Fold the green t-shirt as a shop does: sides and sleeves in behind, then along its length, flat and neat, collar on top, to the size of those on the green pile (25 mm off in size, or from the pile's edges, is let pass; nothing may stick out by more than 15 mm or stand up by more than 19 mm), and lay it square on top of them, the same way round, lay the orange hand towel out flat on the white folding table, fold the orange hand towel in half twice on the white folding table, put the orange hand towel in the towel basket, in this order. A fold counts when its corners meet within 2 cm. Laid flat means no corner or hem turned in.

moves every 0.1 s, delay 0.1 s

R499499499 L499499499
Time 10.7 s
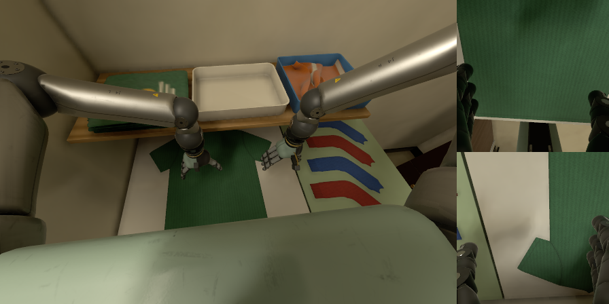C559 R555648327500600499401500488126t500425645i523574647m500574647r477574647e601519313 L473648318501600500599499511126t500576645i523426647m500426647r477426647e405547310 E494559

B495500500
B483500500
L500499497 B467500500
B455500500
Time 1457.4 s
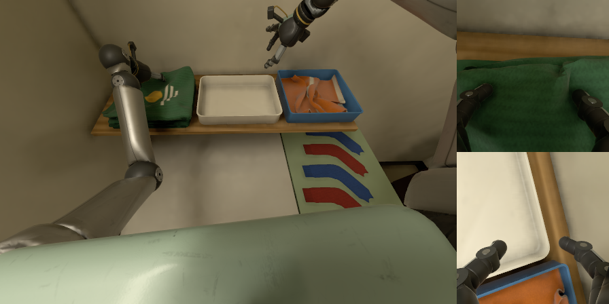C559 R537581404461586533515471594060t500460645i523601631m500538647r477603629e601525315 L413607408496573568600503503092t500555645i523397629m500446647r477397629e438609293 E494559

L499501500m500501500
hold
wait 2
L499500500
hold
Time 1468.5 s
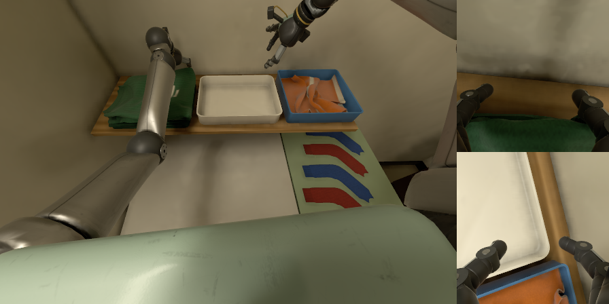C559 R537581404461586533515471594060t500460645i523601631m500538647r477603629e601525314 L439606432493572569600503508092t500556645i523397629m500446647r477399630e444592305 E494559

L499512499
L499511498
L499508498
hold
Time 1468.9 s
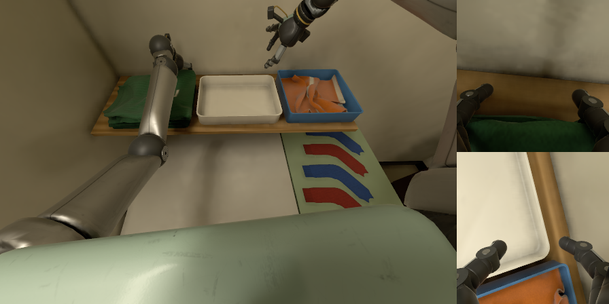C559 R537581404461586533515471594060t500460645i523601631m500538647r477603629e601525314 L439611432493572569600503508092t500556645i523397629m500446647r477399630e445593304 E494559

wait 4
L498499498
hold
hold
hold
L499498496
L499498494
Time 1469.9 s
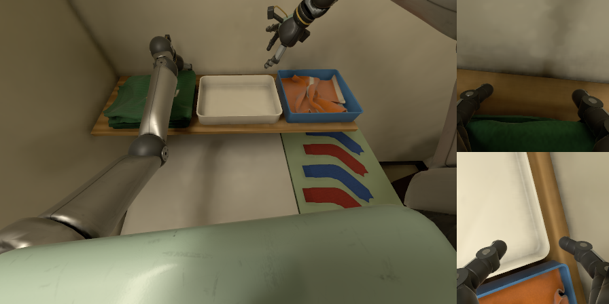C559 R537581404461586533515471594060t500460645i523601631m500538647r477603629e601525314 L439611432493572569600503508092t500556645i523397629m500446647r477399630e445593304 E494559

L499499493
L499499493
L499499492
L499499493r500498498
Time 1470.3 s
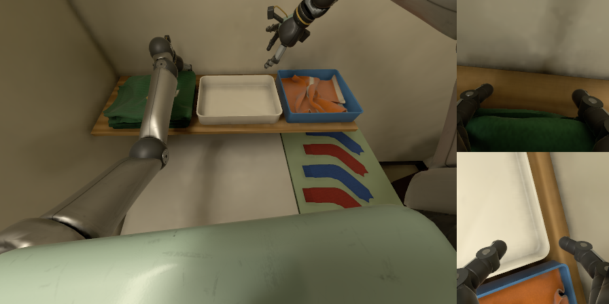C559 R537581404461586533515471594060t500460645i523601631m500538647r477603629e601525314 L439611430493572569600503508092t500556645i523397629m500446647r477399630e444596303 E494559

L499499493
L500499493r500497497
L500499493
L499498493r500496496
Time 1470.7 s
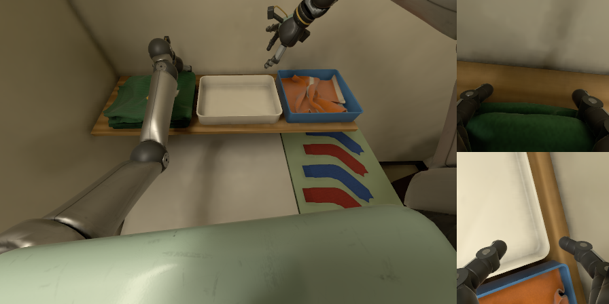C559 R537581404461586533515471594060t500460645i523601631m500538647r477603629e601525314 L440611427493572569600503507092t500556645i523397629m500446647r477399630e444598301 E494559

Lr500496495
hold
Lr500495495
Lt500500499r500496495
Lr500496495
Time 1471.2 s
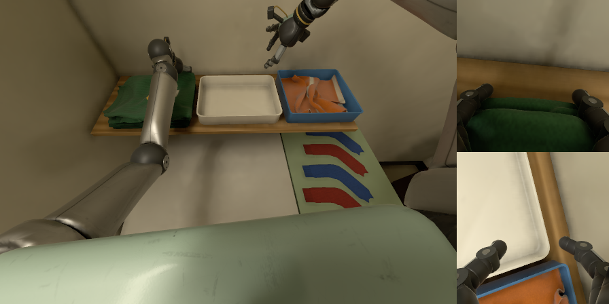C559 R537581404461586533515471594060t500460645i523601631m500538647r477603629e601525314 L439611426493572569600503508092t500556645i523397629m500446647r477398629e444599301 E494559

L499494502r500497495
L500487506r500498498
L500482505r500499499
L499480501
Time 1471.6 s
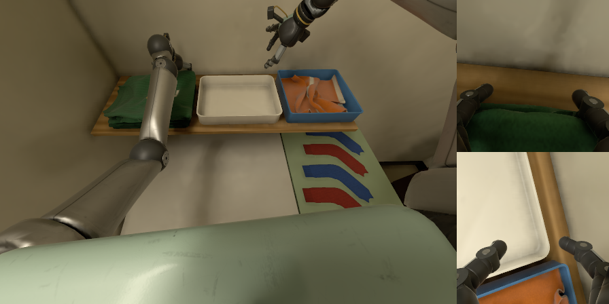C559 R537581404461586533515471594060t500460645i523601631m500538647r477603629e601525314 L440607429493572569600503508092t500556644i523397629m500446647r477398630e444596303 E494559

L498477497t500500501r500499499
L498475495r500497498
L499474494
L499475493r500498498
